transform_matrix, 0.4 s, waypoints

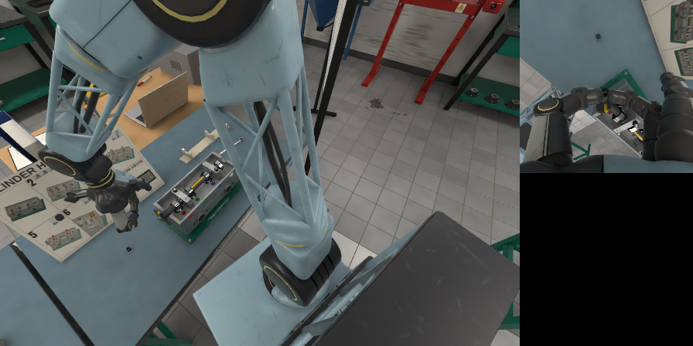R 472 269 175, 0 1 -100, 91 -41 0, 5, tips 0 -17 158, 30 98 175, 0 12 160, -30 96 176. Base. Camera -1 158 780, 48 -37 -79, -61 -79 0
matrix: 0.405 0.914 0.005 0.472 0.914 -0.405 0.010 0.269 0.011 0.000 -1.000 0.175; gripper: 0.005; thumb: 0.000 -0.017 0.158; index: 0.030 0.098 0.175; middle: 0.000 0.012 0.160; ring: -0.030 0.096 0.176
base: 0.000 0.000 0.000

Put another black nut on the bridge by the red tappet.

matrix: 0.103 0.995 -0.003 0.460 0.995 -0.103 0.004 0.174 0.004 -0.004 -1.000 0.182; gripper: 0.000; thumb: 0.000 -0.012 0.156; middle: 0.000 0.005 0.157; ring: -0.030 0.095 0.176
